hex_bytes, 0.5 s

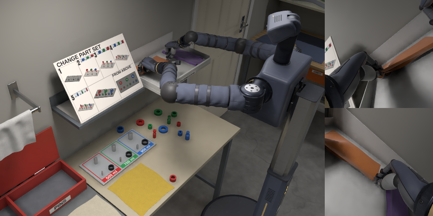R 82 1021 1788, -12 99 10, -76 -16 64, 0, tips 15 41 124, 22 49 125, 3 46 125, -12 47 122, -28 49 109. L -60 1015 1635, -45 81 38, 59 59 -55, 0, tips 13 -43 125, 22 -52 126, 2 -52 126, -12 -47 122, -28 -49 109. Base. Camera 1431, 3 62 79, 100 -4 0

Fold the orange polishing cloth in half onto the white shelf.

7F78936ED6E58037CDFF78008008008008008008008008008008008008008008007FA72375D6D480D7FCFFF800800800800800800800800800800800800800800800800800800
